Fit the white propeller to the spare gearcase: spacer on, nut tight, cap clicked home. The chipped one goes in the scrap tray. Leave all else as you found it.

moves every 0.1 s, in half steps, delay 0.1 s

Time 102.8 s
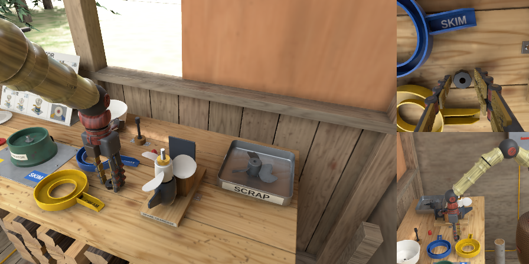C534 R435640390500600500593500464047e430513302

hold
hold
hold
hold
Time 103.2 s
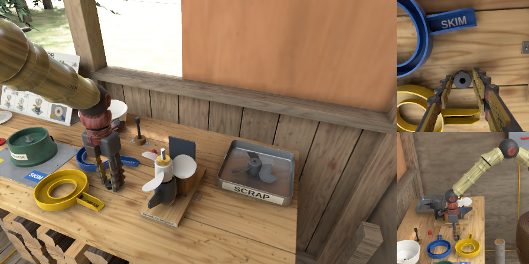C534 R435640390500600500593500464036e430513302

hold
hold
hold
hold
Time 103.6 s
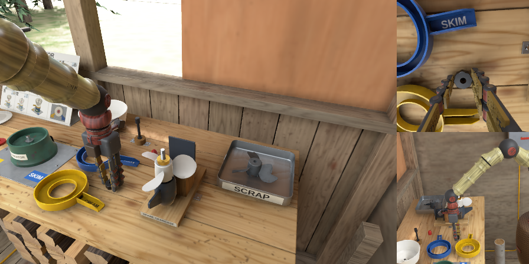C534 R435640390500600500593500464035e430513302

hold
hold
R501470497500502500500
R505438497500506500500
